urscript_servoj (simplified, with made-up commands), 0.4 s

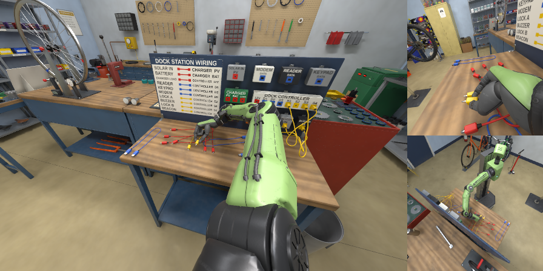R joints -37 98 52 73 131, 406 -555 47, 1 71 -71, 100 -1 0, 2, tips 14 36 123, 16 58 125, 7 46 61, -10 44 55. Torso joints 596. Base. Head -60 36. Camera 94 -76 487, 41 -70 -58, -86 -50 0
servoj([-0.6538, 1.7080, 0.9051, 1.2680, 2.2838])
rq_move(251)
set_thumb([0.014, 0.036, 0.123])
set_index([0.016, 0.058, 0.125])
set_middle([0.007, 0.046, 0.061])
set_ring([-0.010, 0.044, 0.055])
set_torso([0.596])
set_base([0.000, 0.000, 0.0000])
set_head([-1.0440, 0.6200])

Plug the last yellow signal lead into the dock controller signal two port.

servoj([-0.6542, 1.7086, 0.9067, 1.2656, 2.2838])
rq_move(255)
set_thumb([0.017, 0.053, 0.117])
set_index([0.019, 0.040, 0.117])
set_middle([0.007, 0.045, 0.062])
set_torso([0.643])
set_base([0.000, 0.000, 0.0005])
